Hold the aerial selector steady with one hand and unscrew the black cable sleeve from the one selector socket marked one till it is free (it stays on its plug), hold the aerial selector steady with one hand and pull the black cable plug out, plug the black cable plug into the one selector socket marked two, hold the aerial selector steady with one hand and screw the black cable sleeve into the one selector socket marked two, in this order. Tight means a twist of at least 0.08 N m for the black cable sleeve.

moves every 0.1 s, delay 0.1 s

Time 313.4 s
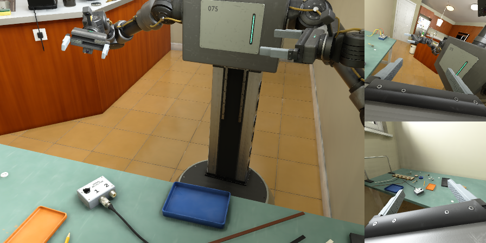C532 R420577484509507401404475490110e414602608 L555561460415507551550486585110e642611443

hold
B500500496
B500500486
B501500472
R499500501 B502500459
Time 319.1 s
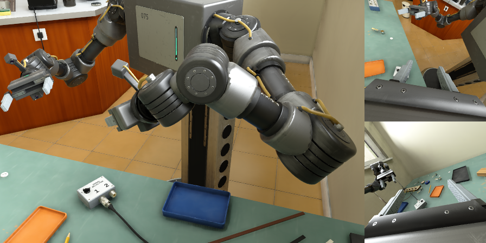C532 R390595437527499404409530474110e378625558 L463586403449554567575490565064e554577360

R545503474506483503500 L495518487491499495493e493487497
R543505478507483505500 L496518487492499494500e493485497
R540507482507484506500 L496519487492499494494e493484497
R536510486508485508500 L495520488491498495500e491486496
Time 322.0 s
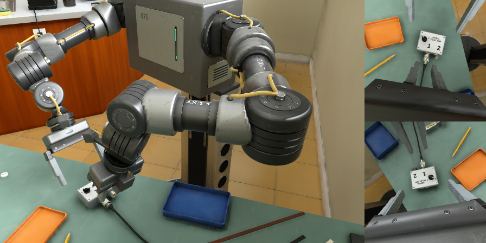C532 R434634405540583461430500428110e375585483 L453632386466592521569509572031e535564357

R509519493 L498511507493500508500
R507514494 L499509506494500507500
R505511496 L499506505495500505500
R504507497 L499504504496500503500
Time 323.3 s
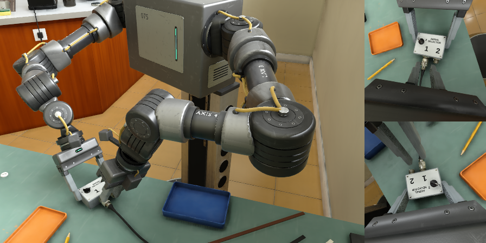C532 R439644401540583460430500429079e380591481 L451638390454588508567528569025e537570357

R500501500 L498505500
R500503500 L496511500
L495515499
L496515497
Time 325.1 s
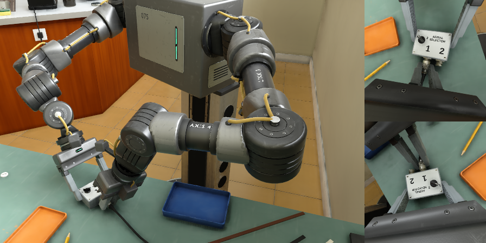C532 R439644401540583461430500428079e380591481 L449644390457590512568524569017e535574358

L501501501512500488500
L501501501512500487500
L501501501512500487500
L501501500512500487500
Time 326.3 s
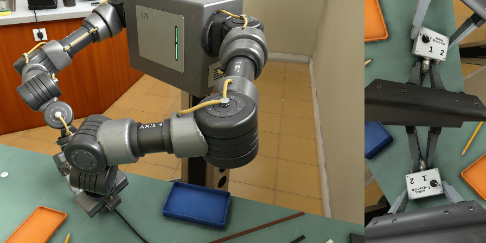C532 R439644401540583461430500428079e380591481 L450644390491588546567471568024e516567359

L498490498493500507500
L498487501491500509500
L498487503489500510476
L500491506490500510500
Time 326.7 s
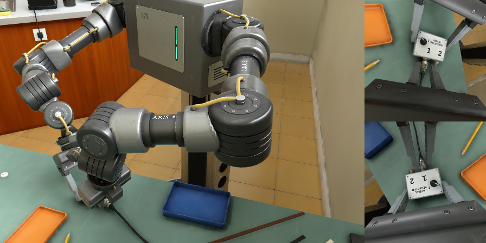C532 R439644401540583461430500428079e380591481 L449640390481591536569486571024e521566358

L502495507493500508500
L503500506496500504500
L503503505
L502507505
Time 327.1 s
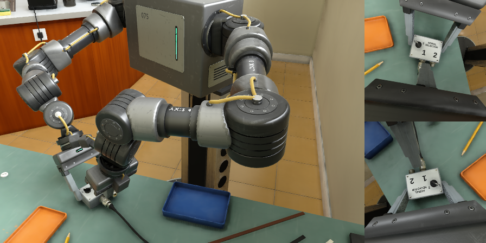C532 R439644401540583461430500428079e380590481 L450638393473592527570500571000e527565357

L501509503
L498506498
L494501493
L491501489
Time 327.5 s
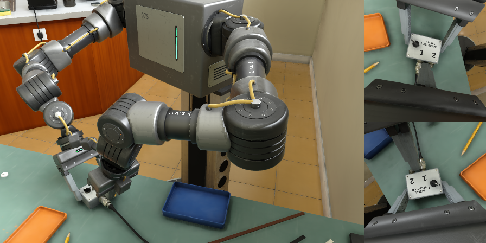C532 R439644401540583460430500429079e380591481 L450641394473592527570499571000e527567358

L489502488
L490504488
L491505489
L496501494
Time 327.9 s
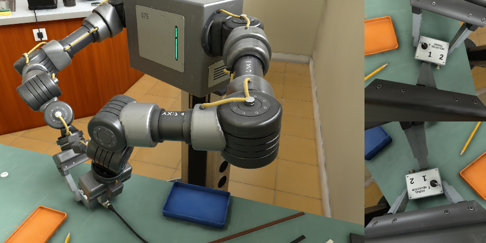C532 R439644401540583460429500429079e380591481 L446640390473592528570499571000e524566358

L502496500
L510495509
L515498517
L512504514
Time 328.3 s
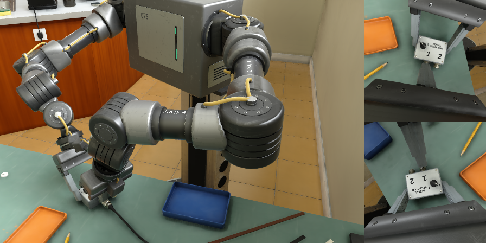C532 R439644401540582460430500429079e380591481 L448639392473592527570500571000e525566358

L504507506
L498505498
L494501493
L491500490
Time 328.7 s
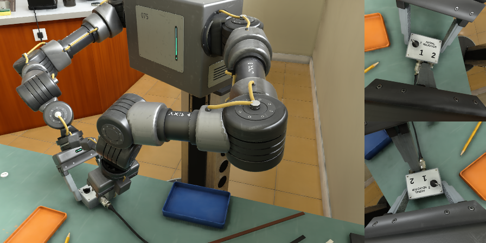C532 R439644401540582460429500429079e380591481 L450641394473592528570499571000e527567358

L489501487
R501503501 L489504487
L492505489
L497501495e498496500
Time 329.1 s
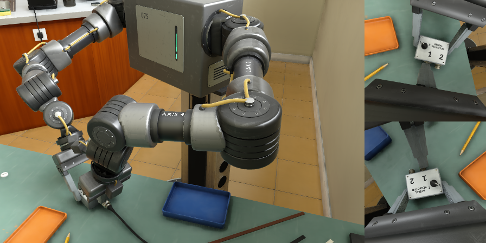C532 R439644401540582460429500430079e380591481 L446640390473592528570499571000e524567358

L502496500
L509495509
L514498517500500501500
L512504514
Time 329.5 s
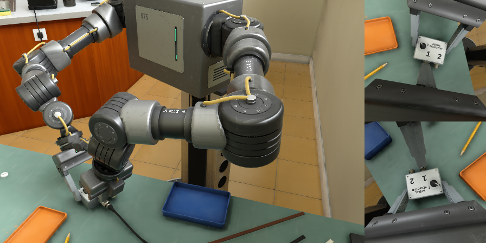C532 R439644401540582460430500429079e380591481 L447639391473592527570499571000e525565358

L505508506
L498506498
L494501493
L491499490
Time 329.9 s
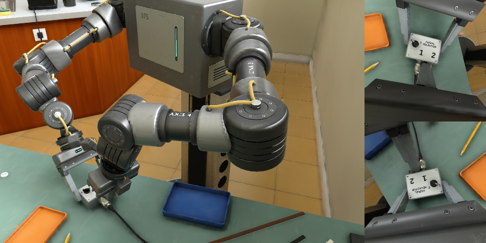C532 R439644401540582460430500429079e380591481 L450641394472592528570500571000e527567358

L489500487
L490504487
L492505489
L497501494
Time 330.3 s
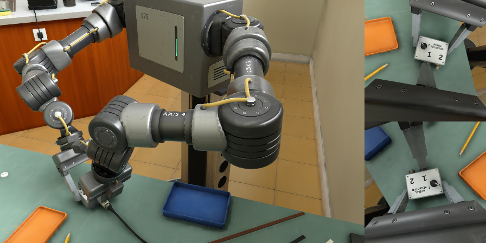C532 R439644401540582460429500430079e380591481 L446640390472592528570500571000e525566358

L502497499
L510496509
L515498517
L512503514
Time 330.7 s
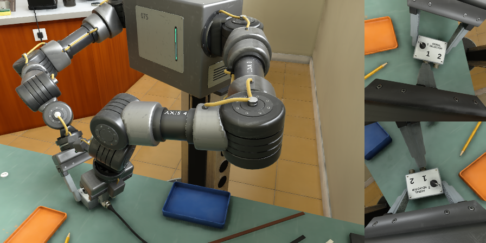C532 R439644401540582460430500429079e380591481 L448639392472592528570500571000e525566358

L505507506
L498505498
L494501493
L491499490
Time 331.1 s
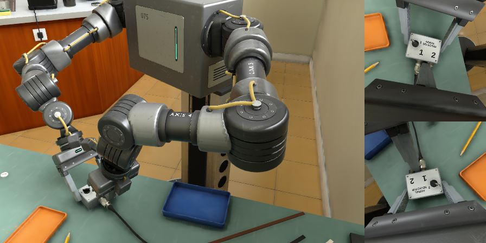C532 R439644401540582460429500429079e380591481 L450641394472592528570499571000e527567358

L489501488
L490504488
L491505489
L494501492
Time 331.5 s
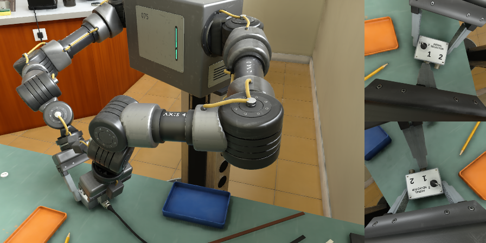C532 R439644401540582460429500430079e380591481 L446640390472592528570500571000e525567358

L497497494
L498496497
hold
hold
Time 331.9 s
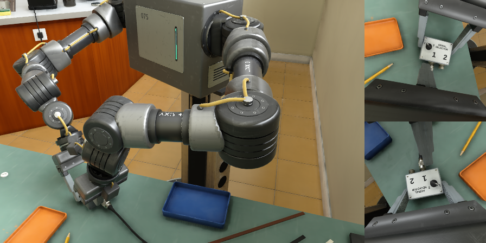C532 R439644401540582460430500429079e380591481 L445639388472592528570500571000e523566358

hold
L510500511
L519500521
L517503517
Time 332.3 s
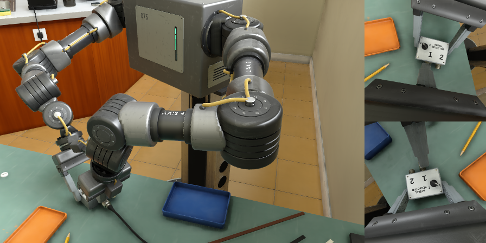C532 R439644401540582460430500429079e380591481 L448639391472592527570500571000e524566358

L507507507e502502500
L498506498
L493502493
L491500490
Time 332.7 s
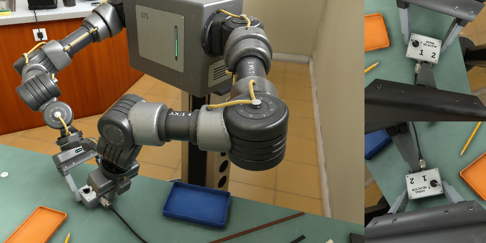C532 R439644401540582460429500429079e380590481 L450641394472592528570500571000e527567358

L489501488
L490504488
L492505490
L496501494
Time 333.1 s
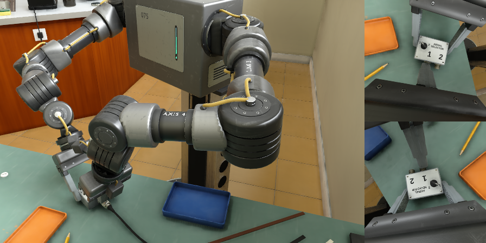C532 R439644401540582460429500430079e380591481 L447640390472592528570500571000e525566358

L501496499
L509496509
L515498517
L513504514
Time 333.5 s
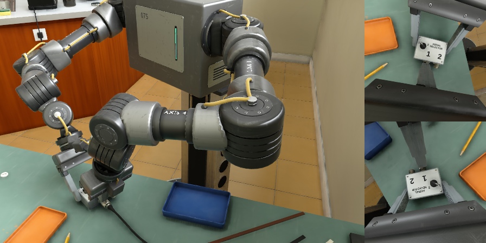C532 R439644401540582460430500429079e380590481 L448639392472592528570500571000e525566358

L505507506
L498506498
L494502493
L492499490
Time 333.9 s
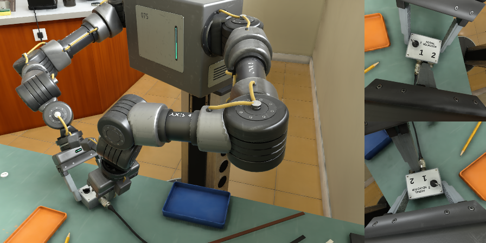C532 R439644401540582460429500429079e380590481 L450641394472592528570499571000e527567358

L489500487
L489504487
L492505489
L497501494
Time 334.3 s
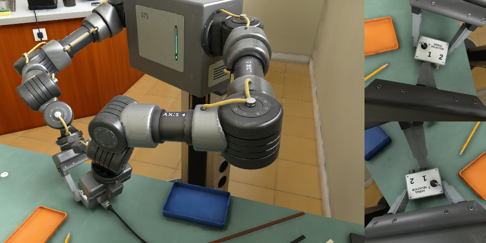C532 R439644401540582460429500430079e380591481 L446640390472592528570500571000e525567358

L502497500
L510496509
L515498517
L512503514
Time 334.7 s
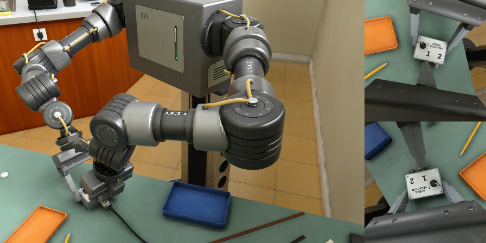C532 R439644401540582460430500429079e380591481 L448639391472592527570500571000e525566358

L505507506
L499505498
L494501493
L491499490
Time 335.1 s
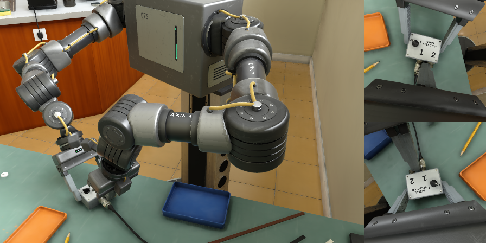C532 R439644401540582460429500429079e380590481 L450641394472592528570499571000e527568358

L489500488
L489504487
L491505489
L496501494
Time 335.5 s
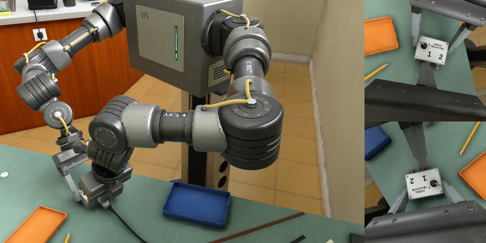C532 R439644401540582460429500430079e380591481 L446640390472592528570500571000e525567358

L502496500
L510496510e505494498
L515498517
L512503514
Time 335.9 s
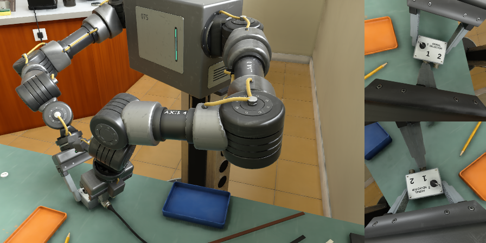C532 R439644401540582460430500429079e380591481 L448639392472592527570500571000e525566358

L505507506
L499506498
L494501493
L491499490
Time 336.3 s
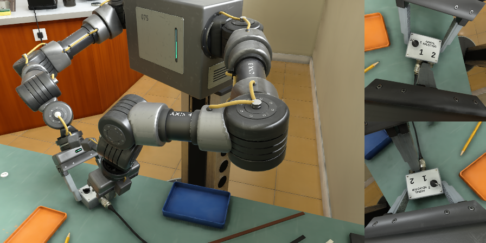C532 R439644401540582460429500429079e380591481 L450641394473592528570499571000e527567357

L488500487
L488502486
L490504488
L496501494
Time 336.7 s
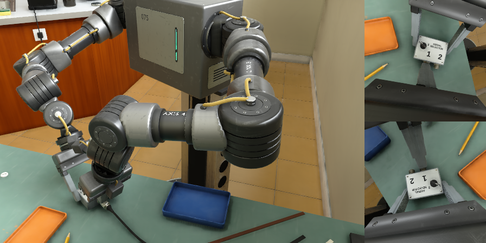C532 R439644401539582459428500430079e380591481 L446640390472592528570499571000e525566358

L502497500
L510495510
L515498517
L512504514
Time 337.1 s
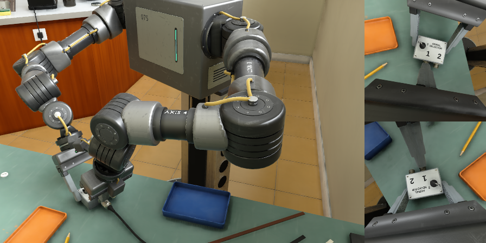C532 R439644401540582460430500429079e380591481 L447639390472592528570500571000e525566358

L505507506
L498505498
L494501493
L491500491
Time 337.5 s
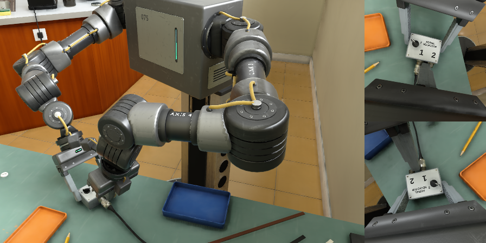C532 R439644401540582460430500429079e380591481 L450641394472592528570500571000e527567358

L490501489
L491504489
L492505490
L495501493
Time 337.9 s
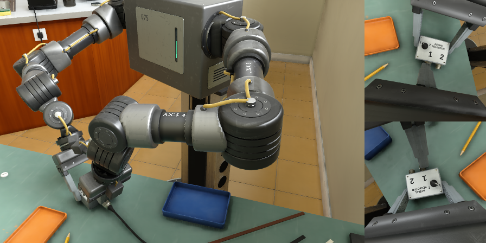C532 R439644401540582460429500429079e380591481 L446640389472592528570500571000e525567358

L497496496
L498495498
hold
hold
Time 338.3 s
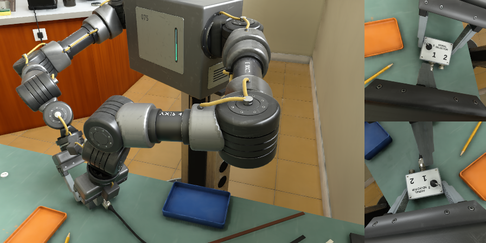C532 R439644401540582460430500429079e380591481 L445639388472592528570500571000e524566358

L502499502500500500525
L506498505
L510498504
L512500502
L510504501
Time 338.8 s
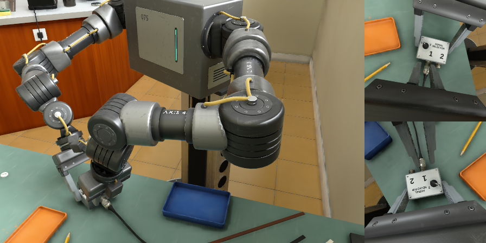C532 R439644401540582460430500429079e380591481 L447639389472592527570500571022e526566358

L506508500
L503513499
L501515500
L500511500
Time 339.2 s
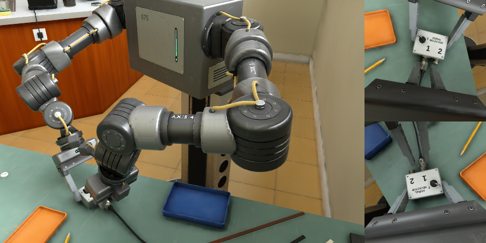C532 R439644401540582460430500429079e380591481 L450642389472592527570500571025e528568357

L499505500
hold
L500500500
L500500500500500500482
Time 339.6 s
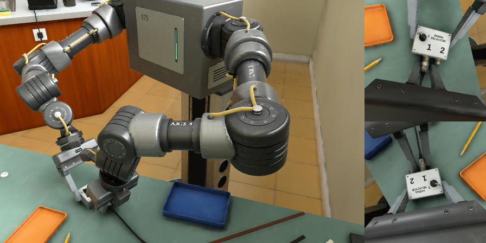C532 R439644401540582460430500429079e380591481 L450645389472592528570500571025e528569358

hold
L500500500
hold
L501500500
L502500499
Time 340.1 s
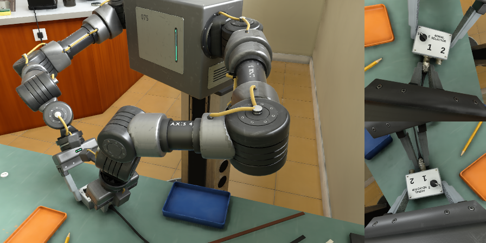C532 R439644401541582460430500428079e380591481 L450645389472592528570500571017e528569358

L503500498
L503500497
L503500497
L504500497
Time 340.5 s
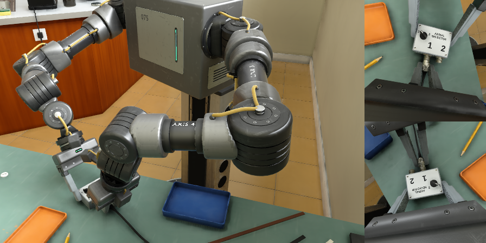C532 R439644401541582460430500428079e380591481 L451645388472592528570500571017e529569358

L505500495
L507500494
L508500493
L508500493
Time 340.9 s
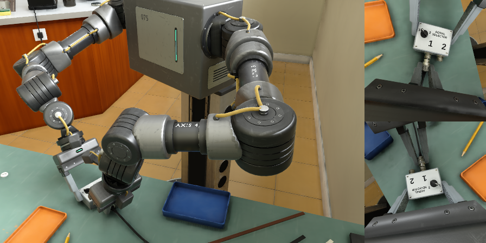C532 R440644401541582460430500428079e380591480 L452645387472592528570500571017e531569357

L505500494
L504500498
L505500501
L506499505
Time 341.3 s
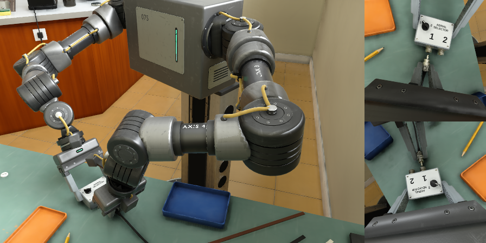C532 R440644401541582460430500428079e380591480 L455645385472592528570500571017e534569357

L507499507
L508500509
L507501509
L505500508
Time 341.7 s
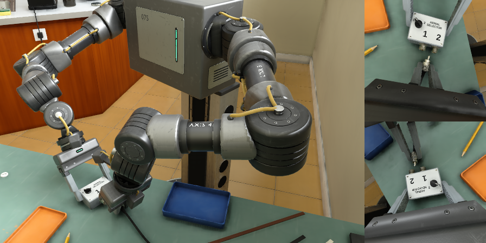C532 R440644401541582460430500428079e380591480 L458645387472592527570500571017e536569357

L503500506e501496500
Le499496500
hold
hold
